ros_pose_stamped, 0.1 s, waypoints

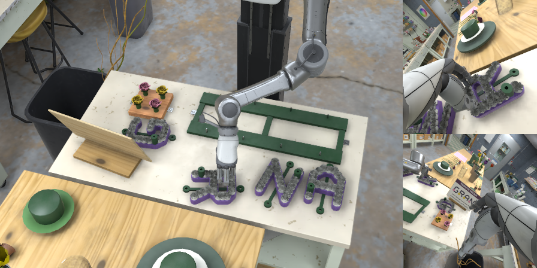R 384 -301 468, 0 0 -100, 100 0 0, 104, tips 9 -10 133, 25 112 135, 7 113 135, -11 113 131. L 817 163 76, 0 0 -100, -93 -36 0, 44, tips 14 -21 134, 25 -81 135, 6 -81 135, -11 -44 72. Base. Camera 1744 552 1460, -58 -29 -76, -39 92 -5
right_pose: {position: {x: 0.3839, y: -0.3013, z: 0.4677}, orientation: {x: -0.707, y: -0.707, z: 0.000, w: 0.001}}
right_gripper: {position: 0.1037}
right_thumb: {thumb_x: 0.0088, thumb_y: -0.0100, thumb_z: 0.1331}
right_index: {index_x: 0.0249, index_y: 0.1122, index_z: 0.1349}
right_middle: {middle_x: 0.0065, middle_y: 0.1127, middle_z: 0.1353}
right_ring: {ring_x: -0.0114, ring_y: 0.1131, ring_z: 0.1314}
left_pose: {position: {x: 0.8175, y: 0.1626, z: 0.0763}, orientation: {x: 0.825, y: -0.566, z: 0.003, w: 0.001}}
left_gripper: {position: 0.0438}
left_thumb: {thumb_x: 0.0137, thumb_y: -0.0210, thumb_z: 0.1339}
left_index: {index_x: 0.0252, index_y: -0.0808, index_z: 0.1354}
left_middle: {middle_x: 0.0064, middle_y: -0.0812, middle_z: 0.1353}
left_ring: {ring_x: -0.0110, ring_y: -0.0435, ring_z: 0.0716}
base: {forward: 0.0000, left: 0.0000, turn_left: 0.000}

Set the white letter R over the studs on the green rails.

right_pose: {position: {x: 0.3840, y: -0.3009, z: 0.4675}, orientation: {x: -0.707, y: -0.707, z: 0.000, w: 0.001}}
left_pose: {position: {x: 0.8248, y: 0.1657, z: 0.0763}, orientation: {x: 0.822, y: -0.569, z: 0.001, w: 0.000}}
left_gripper: {position: 0.0449}
left_thumb: {thumb_x: 0.0128, thumb_y: -0.0211, thumb_z: 0.1338}
left_index: {index_x: 0.0256, index_y: -0.0810, index_z: 0.1358}
left_middle: {middle_x: 0.0064, middle_y: -0.0818, middle_z: 0.1351}
left_ring: {ring_x: -0.0110, ring_y: -0.0434, ring_z: 0.0719}
base: {forward: 0.0008, left: -0.0003, turn_left: -0.001}
